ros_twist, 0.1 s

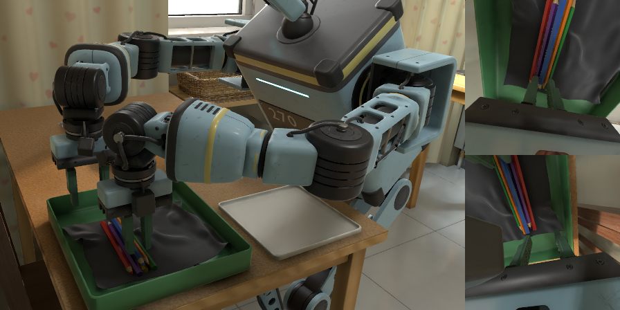R 639 -23 79, 0 0 -100, 99 -12 0, 44. L 616 122 46, -1 1 -100, -99 11 1, 18. Base. Camera 919 730 506, -58 -71 -40, -78 62 5

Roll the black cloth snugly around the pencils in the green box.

right_twist: {linear: {x: 0.000, y: 0.000, z: 0.000}, angular: {x: 0.00, y: 0.00, z: 0.00}}
right_gripper: {position: 0.044}
left_twist: {linear: {x: 0.001, y: -0.001, z: 0.033}, angular: {x: 0.00, y: 0.00, z: 0.00}}
left_gripper: {position: 0.019}
cmd_vel: {linear: {x: 0.000, y: 0.000}, angular: {z: 0.00}}
